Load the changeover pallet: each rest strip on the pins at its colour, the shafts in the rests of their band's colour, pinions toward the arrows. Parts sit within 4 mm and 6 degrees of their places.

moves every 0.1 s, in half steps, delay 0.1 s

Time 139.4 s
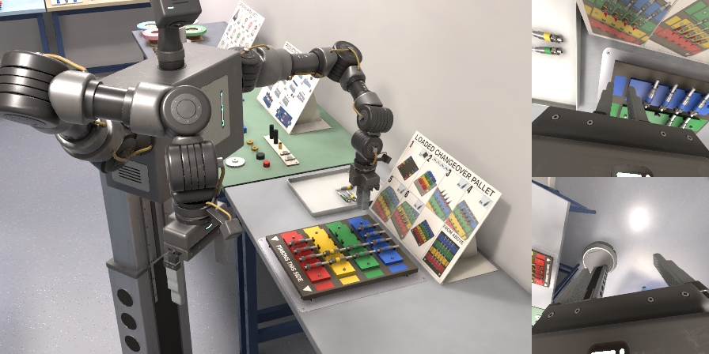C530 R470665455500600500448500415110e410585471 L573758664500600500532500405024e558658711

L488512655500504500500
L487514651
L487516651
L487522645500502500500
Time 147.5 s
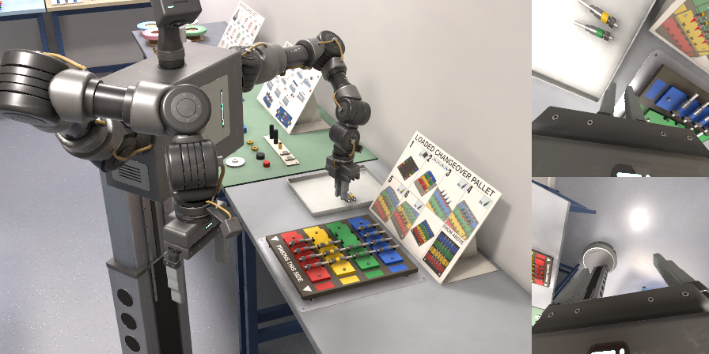C530 R470665456500600500448500415110e410584470 L559760678500600500565500424017e545653726

L519514566500380500500
L519516568500380500500
L517520566502386500500
L516524560502396500500
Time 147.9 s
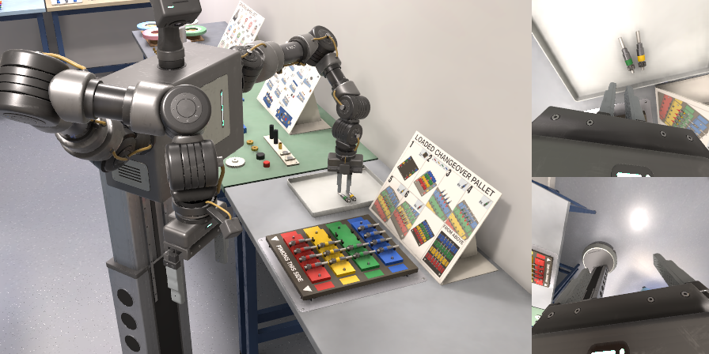C530 R470665455500600500448500415110e410584470 L562763691500600500600500494017e540651730

L511532541500428500500
L505538522500460500500
L501528506
L500512502
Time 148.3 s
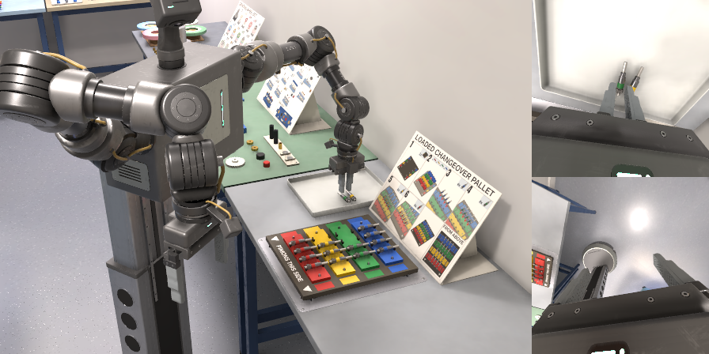C530 R470665456500600500448500415110e410584470 L565768700499600500589501545017e539652731

L502500500500500498500
hold
L498500500
hold
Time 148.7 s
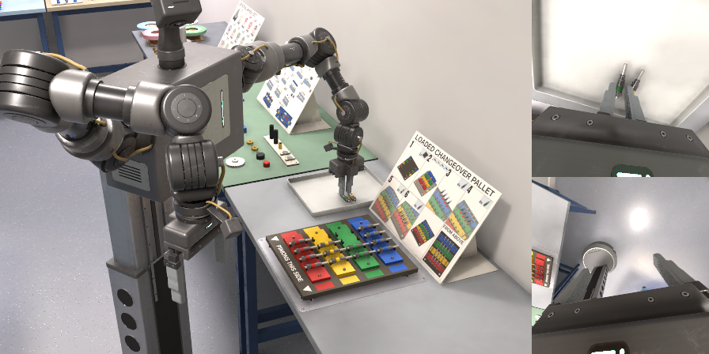C530 R470665455500600500448500415110e410584470 L565770700500600500589500546017e539652731

hold
hold
L500500500500500500490
hold
hold
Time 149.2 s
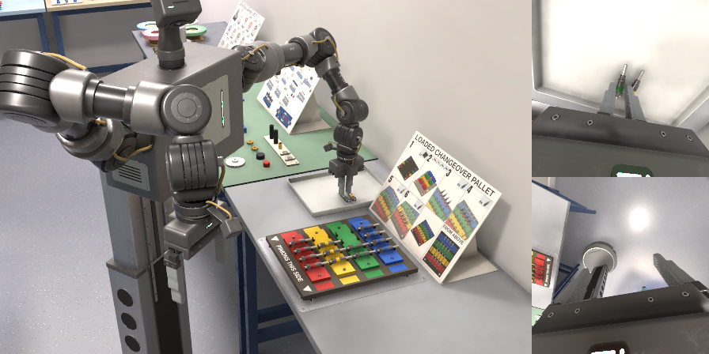C530 R470665455500600500448500415110e410584470 L565770700500600500589500546017e539652731

hold
L500504500
L500514500500498500500
L500518500
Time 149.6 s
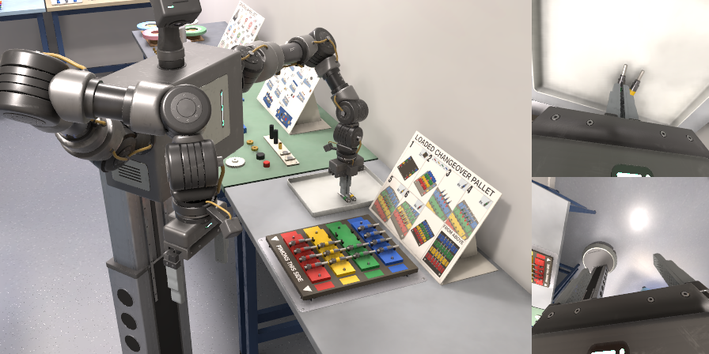C530 R470665456500600500448500415110e410584470 L565770700500600500589500546003e540652730

L500516500500498500500
L496508497
L485504492
L483500490
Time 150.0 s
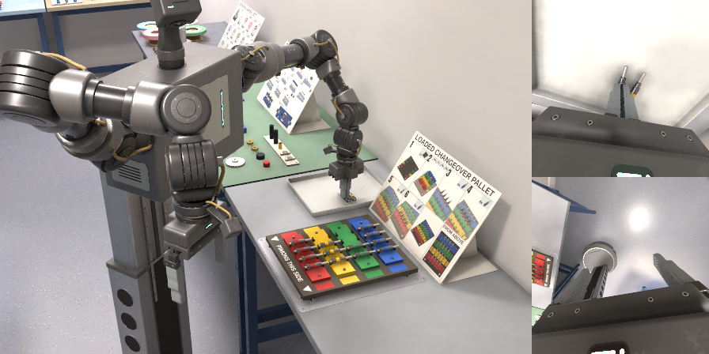C530 R470665455500600500448500415110e410584470 L565773700500600500588500547003e540654730

L489494493
L500488500
L506484503
L507486505500500500518
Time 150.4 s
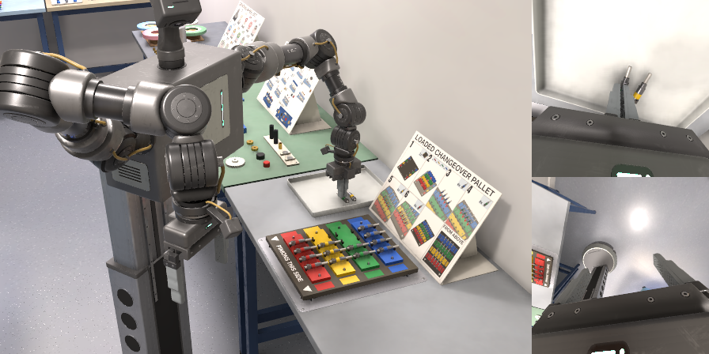C530 R470665456500600500448500415110e410584470 L563772699500600500588500547003e540653730

L504492501
hold
hold
hold
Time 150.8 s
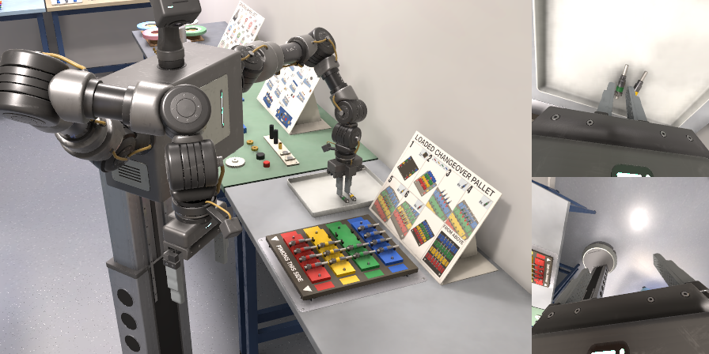C530 R470665455500600500448500415110e410584470 L563770700500600500588500547021e539652731

hold
hold
hold
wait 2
L500518500500502500500
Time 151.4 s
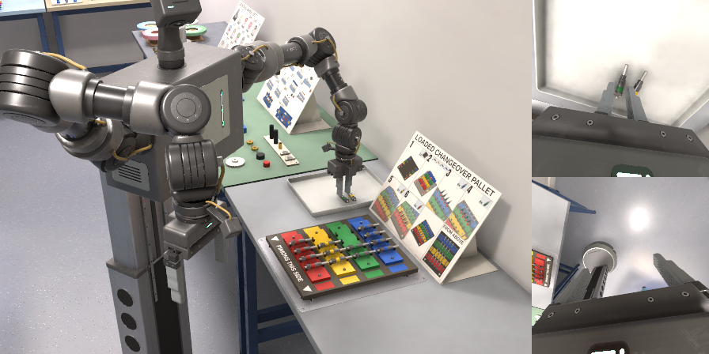C530 R470665455500600500448500415110e410584470 L563770700500600500588500547021e539652731

L500532500500506500500
L500532500
L500520500
hold
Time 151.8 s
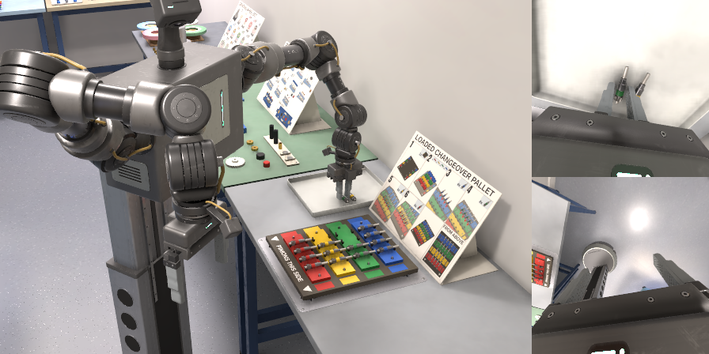C530 R470665455500600500448500415110e410584470 L564774700500600500589500545021e541655729

hold
hold
L500500502500500500485
hold
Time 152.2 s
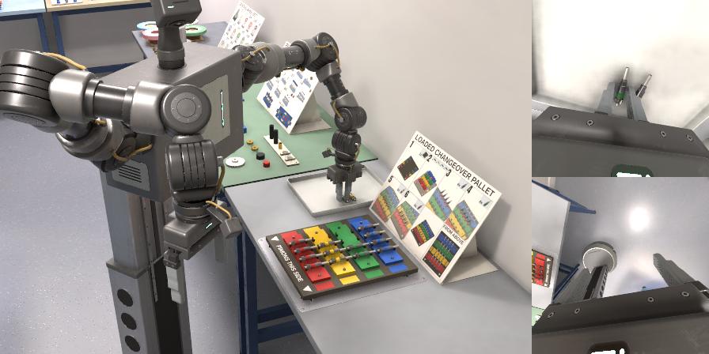C530 R470665455500600500448500415110e410584470 L563776699500600500589500545021e541655729

L500500500
hold
hold
hold
L500474500
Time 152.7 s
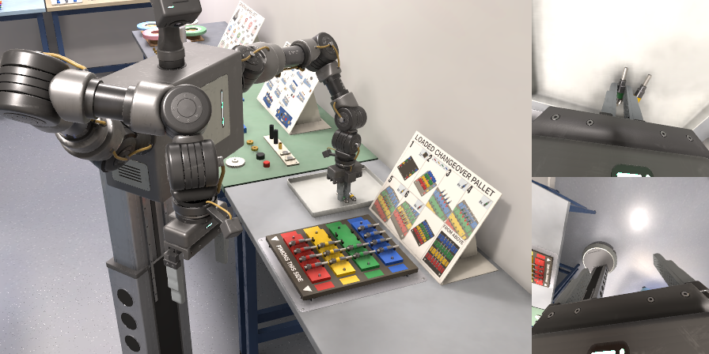C530 R470665456500600500448500415110e410584470 L563776699500600500589500545013e541655729

L499446494500504500500
L499424460500526500500
L496420422500552500500
L495430388500574500500
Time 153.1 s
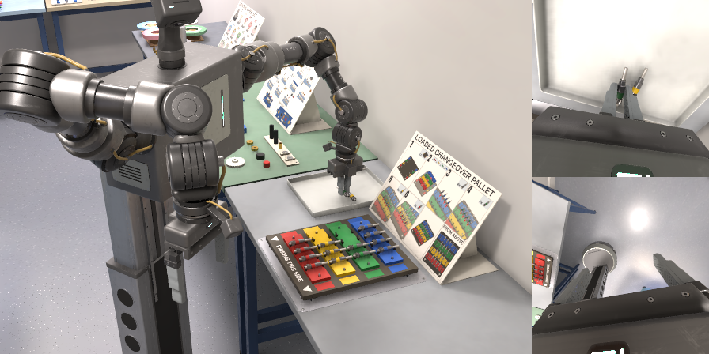C530 R470665456500600500448500415110e410584470 L563767697500600500591500540013e539651731

L493448372500584502500
L494464362500592502500
L496474361500594500500e576536415
L494482360500594500500e582532401
